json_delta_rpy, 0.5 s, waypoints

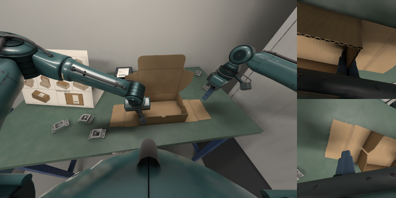R 458 -281 103, -4 23 -97, -60 77 21, 0. L 437 53 23, 35 4 -93, -10 99 0, 2. Base. Head 0 46. Camera 110 0 447, 70 0 -72, 0 -100 0

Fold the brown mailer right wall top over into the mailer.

{"right": {"position": {"x": 12.8, "y": -42.9, "z": -10.2}, "rotation": {"roll": 4.2, "pitch": 6.7, "yaw": -19.9}}, "left": {"position": {"x": 0.1, "y": 0.0, "z": 3.1}, "rotation": {"roll": 0.2, "pitch": 0.1, "yaw": 0.1}, "grip": 0.00}}
